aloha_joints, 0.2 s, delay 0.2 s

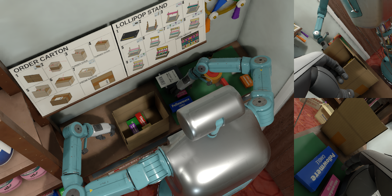R joints 62 44 -88 91 96 -41 -56, 435 -137 57, 8 2 -100, 4 100 2, 74, tips 15 2 124, 21 91 125, 4 91 126. L joints 19 81 -23 109 118 -72 -73, 335 337 212, 0 -7 -100, -3 100 -7, 24, tips 15 -27 124, 21 -66 125, 4 -66 125. Torso joints 420. Base. Camera -220 329 1648, 40 -16 -90, -46 -89 -5
[0.327, 1.412, -0.394, 1.910, 2.066, -1.254, -1.278, 0.25, 0.015, -0.027, 0.124, 0.021, -0.066, 0.125, 0.004, -0.066, 0.125, 1.089, 0.769, -1.540, 1.588, 1.683, -0.711, -0.976, 0.77, 0.015, 0.002, 0.124, 0.021, 0.091, 0.125, 0.004, 0.091, 0.126, 0.420, 0.000, 0.000, 0.000]

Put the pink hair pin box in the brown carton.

[0.327, 1.411, -0.394, 1.910, 2.066, -1.254, -1.278, 0.25, 0.015, -0.027, 0.124, 0.021, -0.066, 0.125, 0.004, -0.067, 0.125, 1.084, 0.763, -1.544, 1.580, 1.666, -0.703, -0.973, 0.76, 0.016, 0.003, 0.124, 0.021, 0.091, 0.125, 0.004, 0.091, 0.126, 0.420, 0.000, 0.000, 0.000]
